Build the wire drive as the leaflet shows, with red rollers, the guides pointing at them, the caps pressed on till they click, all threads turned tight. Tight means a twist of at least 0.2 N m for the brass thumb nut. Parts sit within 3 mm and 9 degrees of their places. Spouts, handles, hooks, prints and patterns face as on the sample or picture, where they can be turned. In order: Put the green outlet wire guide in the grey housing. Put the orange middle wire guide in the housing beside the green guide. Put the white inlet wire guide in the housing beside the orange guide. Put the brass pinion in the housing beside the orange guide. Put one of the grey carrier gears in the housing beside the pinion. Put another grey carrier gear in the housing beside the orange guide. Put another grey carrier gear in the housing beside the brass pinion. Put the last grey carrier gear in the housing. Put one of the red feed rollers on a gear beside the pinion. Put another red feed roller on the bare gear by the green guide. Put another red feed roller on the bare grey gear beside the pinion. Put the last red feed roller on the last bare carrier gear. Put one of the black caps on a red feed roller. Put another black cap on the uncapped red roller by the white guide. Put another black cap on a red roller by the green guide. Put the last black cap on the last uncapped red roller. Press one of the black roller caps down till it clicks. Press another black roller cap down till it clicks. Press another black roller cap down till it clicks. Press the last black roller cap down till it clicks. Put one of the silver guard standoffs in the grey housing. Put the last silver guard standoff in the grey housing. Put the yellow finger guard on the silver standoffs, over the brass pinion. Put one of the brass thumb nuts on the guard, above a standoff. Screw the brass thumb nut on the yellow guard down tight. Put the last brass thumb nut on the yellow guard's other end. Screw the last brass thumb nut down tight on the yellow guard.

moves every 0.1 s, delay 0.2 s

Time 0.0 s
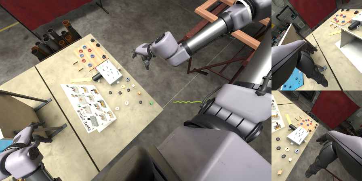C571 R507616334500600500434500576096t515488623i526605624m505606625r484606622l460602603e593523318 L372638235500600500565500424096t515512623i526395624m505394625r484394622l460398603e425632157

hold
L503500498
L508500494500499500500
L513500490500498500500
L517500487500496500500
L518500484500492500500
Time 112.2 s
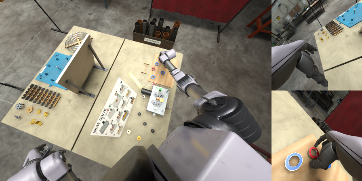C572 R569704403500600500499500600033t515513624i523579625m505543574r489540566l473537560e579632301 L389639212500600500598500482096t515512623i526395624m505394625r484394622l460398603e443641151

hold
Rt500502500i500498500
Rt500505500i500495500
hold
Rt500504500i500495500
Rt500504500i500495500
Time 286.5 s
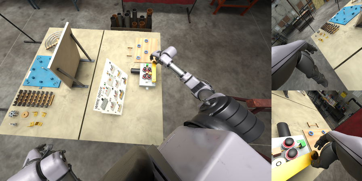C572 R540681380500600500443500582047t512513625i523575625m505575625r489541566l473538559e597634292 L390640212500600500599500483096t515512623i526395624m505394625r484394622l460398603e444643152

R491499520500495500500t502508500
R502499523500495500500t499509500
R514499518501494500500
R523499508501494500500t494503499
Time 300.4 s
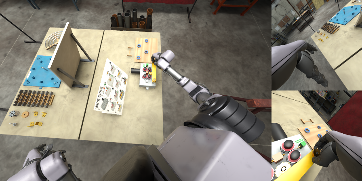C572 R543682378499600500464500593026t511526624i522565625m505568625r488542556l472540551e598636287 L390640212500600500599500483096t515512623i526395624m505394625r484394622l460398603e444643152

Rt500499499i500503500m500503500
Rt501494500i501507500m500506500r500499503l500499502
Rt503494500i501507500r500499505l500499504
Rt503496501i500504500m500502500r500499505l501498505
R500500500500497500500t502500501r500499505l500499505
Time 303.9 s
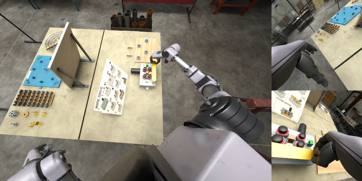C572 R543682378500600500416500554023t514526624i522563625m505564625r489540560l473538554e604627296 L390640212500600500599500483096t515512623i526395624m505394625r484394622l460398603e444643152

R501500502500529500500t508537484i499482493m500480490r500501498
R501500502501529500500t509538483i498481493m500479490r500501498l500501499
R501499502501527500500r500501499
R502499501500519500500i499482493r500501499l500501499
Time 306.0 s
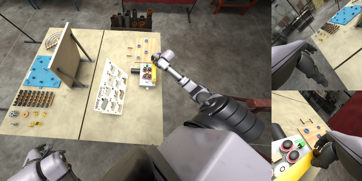C572 R543682379500600500463500593039t514519624i523573625m505573625r489541562l473538557e598636288 L390640212500600500599500483096t515512623i526395624m505394625r484394622l460398603e444643152

R501500500500453500500
R501500500499451500500
R500499499499451501500
R499498499499454501500
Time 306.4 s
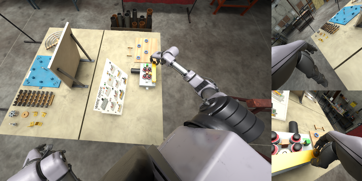C572 R543683378501600500417501556038t515520624i523573625m505573625r489540566l473538559e604627296 L390640212500600500599500483096t515512623i526395624m505394625r484394622l460398603e444643152

R499498500500471501500
R499499499500487501500
hold
hold
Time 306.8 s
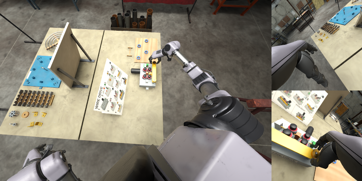C572 R543682378500600500401500515038t515520624i523573625m505573625r489540566l473538559e599624303 L390640212500600500599500483096t515512623i526395624m505394625r484394622l460398603e444643152

Rt500501500i500499500m500498500
Rt500504500i500496500m500495500
Ri500496500
Rt500504500i500496500m500495500
Rt500503500i500496500m500495500
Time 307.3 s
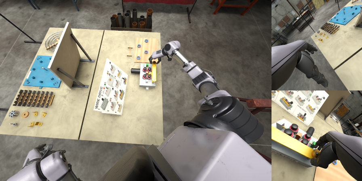C572 R543682378500600500401500515033t515523624i523570625m505570625r489540566l473538559e599624303 L390640212500600500599500483096t515512623i526395624m505394625r484394622l460398603e444643152

Rt500499500i500496500m500495500
Ri500496500m500500499
Ri500495500m500501499
Rt500501500i500499500m500499500
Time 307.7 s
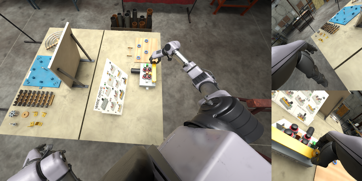C572 R543682378500600500401500515028t515523624i522565625m505566625r489540566l473538559e599624303 L389640212500600500599500483096t515512623i526395624m505394625r484394622l460398603e444643152

Rt501515497i500494498m500491498r500500499l500500499
Rt502525493i499489496m500487495r500500497l500500497
Rt502521495i499490497m500489496
R500500501500502500500t502523493i499488496m500487495r500500497l500500498
R500500501500509500500t503527491i499487496m500486494r500500497l500500498
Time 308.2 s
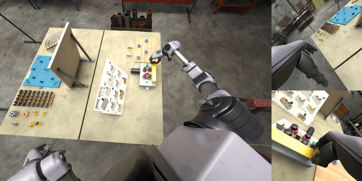C572 R543682378500600500401500515023t515526624i522564625m505565625r489540563l473538556e599624303 L390640212500600500599500483096t515512623i526395624m505394625r484394622l460398603e444643152

R500500501500516500500t503529489i499485495m500484493l500500498
R500500501500521500500t504533487i499484494m500483492r500500497l500500498
R500500501500522500500t506536484i499482493m500480491l500501498
R500500502500522500500t508538483m500480490r500501497l500501498
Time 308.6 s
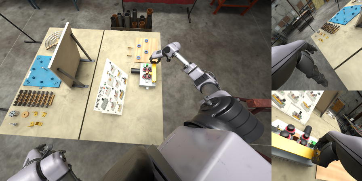C572 R543682378500600499406500534023t512526624i522562625m505565625r489540560l473538554e602624300 L390640212500600500599500483096t515512623i526395624m505394625r484394622l460398603e444643152

R500500503500522500500t510538483m500479490l500501498
R501499503501523500500t512538483
R501499503501523500500t514538483i499485494r500501499l500501499
R501499503501523500500
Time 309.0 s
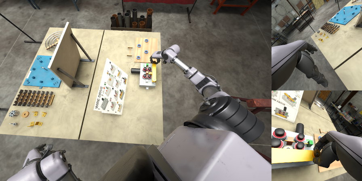C572 R543682378499600499421500561021t507527623i522561624m505566625r488541557l472539552e605627295 L389640212500600500599500483096t515512623i526395624m505394625r484394622l460398603e444643152

R501499503500521500500
R501499503500515499500t517538483r500501499
hold
Rt519539482m500478489
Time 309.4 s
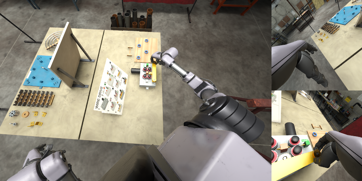C572 R542682378499600499439500579021t506527623i522560624m505566625r488542556l472540551e603631291 L389640212500600500599500483096t515512623i526395624m505394625r484394622l460398603e444643152

hold
Rt514530490i499489496m500483493
Rt505511498i500496499m500494498
Rt499500500i500501500m500501500
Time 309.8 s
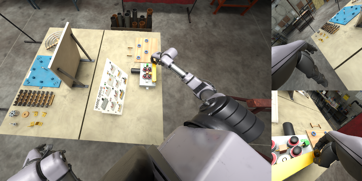C572 R542682378499600499440500580022t506526623i522561624m505566625r488543555l472540551e602631291 L389640212500600500599500483096t515512623i526395624m505394625r484394622l460398603e444643152

Rt500500499
Rt501500500i500501500
Rt501500500i500501500m500501500
R502500501t501498500i500503500m500503500
Rt504495500i501508500m500506500r500499503l500499502
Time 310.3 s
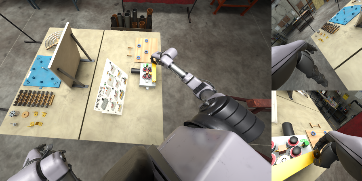C572 R542682378499600499441500580026t505524623i522563625m505567625r488543555l472540551e602631291 L389640212500600500599500483096t515512623i526395624m505394625r484394622l460398603e444643152

Rt507495501i501510501m500506500r500499505l500499504
Rt507498501m500503500r500499505l500499505
R500499500i500503501r500499506l500499505
R500492500t503501500r500499505l500499504
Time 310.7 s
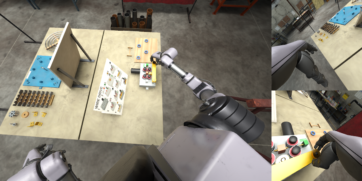C572 R543682378500600499441500581039t512519624i523573625m505573626r488542560l473539555e602631291 L390640212500600500599500483096t515512623i526395624m505394625r484394622l460398603e444643152

R500483499i500499500r500499504
R500472496t501501500
R499464490l500500501
R499462479
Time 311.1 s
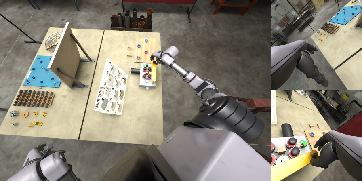C572 R543676378500600500441500581038t515520624i523573626m505573626r489540565l473538559e606628293 L390640212500600500599500483096t515512623i526395624m505394625r484394622l460398603e444643152

R499465470
R499473466
R498480466
R497492473
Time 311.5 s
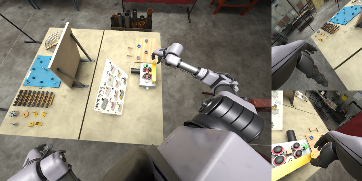C572 R542661367500600500441500581037t515521624i523573626m505573626r489540566l473538560e621609296 L390640212500600500599500483096t515512623i526395624m505394625r484394622l460398603e444643152

R497500481
R498503490
hold
hold
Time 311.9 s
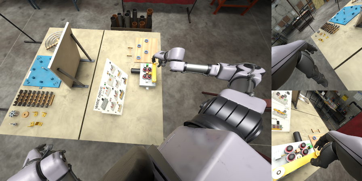C572 R541659358500600500441500581037t515521624i523573626m505573626r489540566l473538560e627596299 L390640212500600500599500483096t515512623i526395624m505394625r484394622l460398603e444643152

hold
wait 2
R501501501
hold
hold
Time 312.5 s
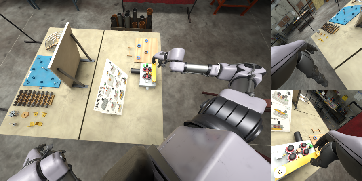C572 R542660358500600499441500581037t515521624i523573626m505573626r489540566l473538560e627596299 L390640212500600500599500483096t515512623i526395624m505394625r484394622l460398603e444643152

hold
hold
hold
hold
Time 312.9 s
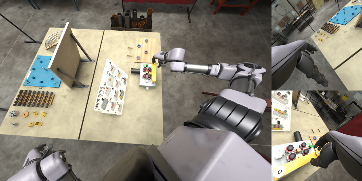C572 R542660358500600499441500581037t515521624i523573626m505573626r489540566l473538560e627596299 L390640212500600500599500483096t515512623i526395624m505394625r484394622l460398603e444643152

hold
hold
hold
hold
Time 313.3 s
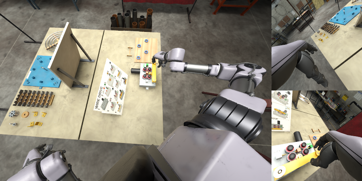C572 R542660358500600499441500581037t515521624i523573626m505573626r489540566l473538560e627596299 L390640212500600500599500483096t515512623i526395624m505394625r484394622l460398603e444643152

done
